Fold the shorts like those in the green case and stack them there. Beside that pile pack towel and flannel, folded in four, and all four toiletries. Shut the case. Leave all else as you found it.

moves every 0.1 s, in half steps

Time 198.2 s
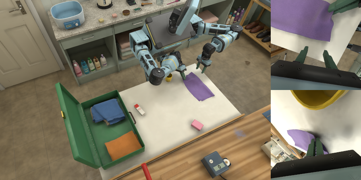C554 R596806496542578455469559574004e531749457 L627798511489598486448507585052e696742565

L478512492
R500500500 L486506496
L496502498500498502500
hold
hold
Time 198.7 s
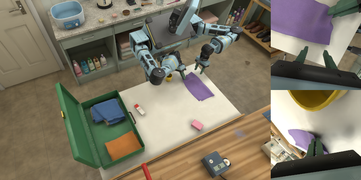C554 R596806496543578454470560574004e532749457 L624799510488598485447507585052e695743562

hold
hold
R498502500
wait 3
R500502500502500496500 L490506502
R500502500504500490500 L478510504500500502500
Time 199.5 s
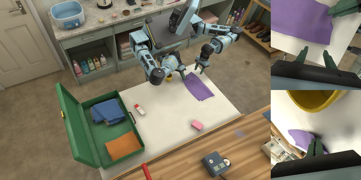C554 R595806496543578454470560574004e532749457 L624799510488598485447507585052e695744561

R500500498506500488500 L472512506500500504500
R500500498506500490500 L472512506500498504500
R500500500504500494500 L474512506498498504500e490502482
L474512504
L476520502
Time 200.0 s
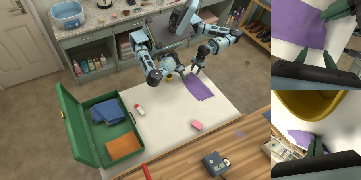C554 R595807496549576457475559576004e528751455 L616803512486598484446506584052e693745556

L478528498
L486526498
L496520500
L500512500
hold
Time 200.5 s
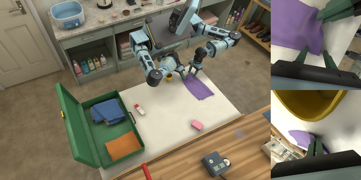C554 R595807496549576458474559576004e528751455 L613809512485598484446506584052e692749553

hold
hold
L500502500
L500504500
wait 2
L502504498500500500495
L502504496500498500490
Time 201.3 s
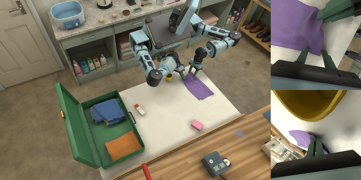C554 R595807496549576458474559576004e528751455 L613809512485598485446505584042e692749553

L504504492498498498500
L504504492498500498492
L506504490496500498500
L506504492496500498496
L506504492496498498500
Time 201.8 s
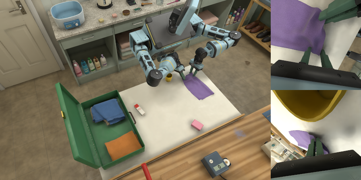C554 R595807496549576457474559576004e528751455 L614809511486598484446506584032e692749553

L506504492496498498494
L506504490
L504504492496500496495
L506504490494500496500
L504504492494498496494
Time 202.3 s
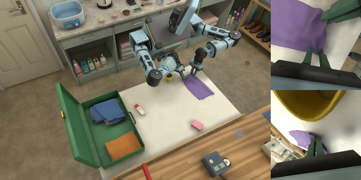C554 R595807496549576457474559576004e528751455 L615809509487597481446509583018e692749553

L506504490492498496500
L506504492492498496494
L506504490490498494500
L504504492490498494494
L506504490492498494494
